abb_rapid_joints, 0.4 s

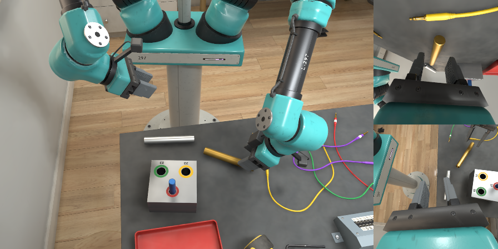R joints -9 34 97 35 64 64, 552 -78 214, -25 74 -63, 95 32 0, 35. L joints 0 50 84 9 57 65, 656 194 54, -19 -46 -87, 93 -38 0, 48. Camera 1103 34 732, -63 -1 -77, -2 100 0
T_ROB_R: MoveAbsJ [-9.2,34.5,96.9,34.7,64.5,63.8], vmax, fine, tool0;
T_ROB_R: g_MoveTo 34.5;
T_ROB_L: MoveAbsJ [-0.5,49.9,84.3,9.4,57.0,64.5], vmax, fine, tool0;
T_ROB_L: g_MoveTo 47.8;

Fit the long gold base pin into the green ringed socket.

T_ROB_L: MoveAbsJ [0.5,52.5,84.2,9.4,54.8,63.3], vmax, fine, tool0;
